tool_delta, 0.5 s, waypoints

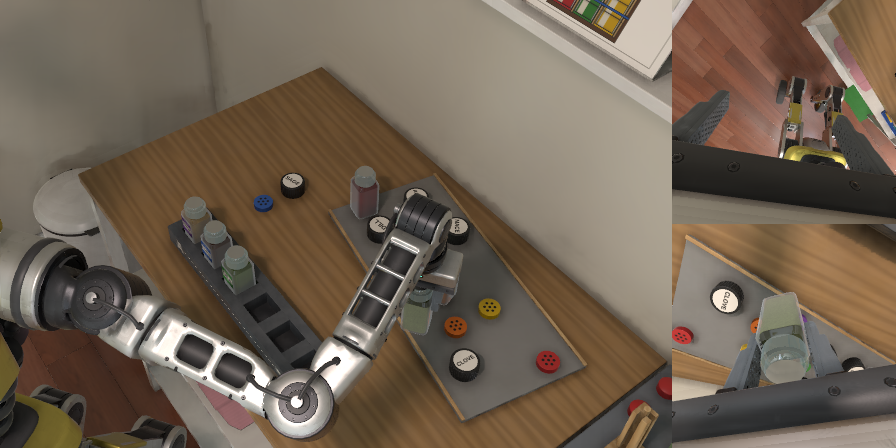R 125 1004 759, 5 99 13, -95 0 32, 43. L -662 804 1087, 0 100 0, 95 0 -31, 110. Base. Camera 1973, 0 74 67, 100 0 0

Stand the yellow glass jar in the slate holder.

R522566497483500384490 L500500501 B500500500
